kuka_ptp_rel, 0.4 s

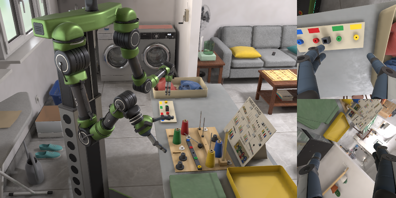R joints 6 5 138 4 -106 -76, 540 -168 1231, 62 61 -50, -20 74 65, 126, tips 0 -75 146, 12 74 147, -12 74 147. L joints 87 17 83 -17 -63 -153, 86 778 954, 0 0 -100, -36 93 0, 105, tips 0 61 146, 12 -61 147, -12 -60 147. Torso joints 763. Base. Camera 1007 -1124 1932, -45 77 -45, 87 50 0

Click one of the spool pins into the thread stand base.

R: PTP_REL {A1 -0.07, A2 0.01, A3 0.02, A4 -0.06, A5 -0.02, A6 0.03}
L: PTP_REL {A1 -5.44, A2 -8.24, A3 18.19, A4 0.01, A5 -9.59, A6 -3.03}
L: GRIP(70.7)
L: SET_thumb({thumb_x 0.0, thumb_y -15.0, thumb_z -3.0})
L: SET_index({index_x 0.0, index_y 14.3, index_z -2.1})
L: SET_middle({middle_x 0.0, middle_y 14.9, middle_z -2.0})
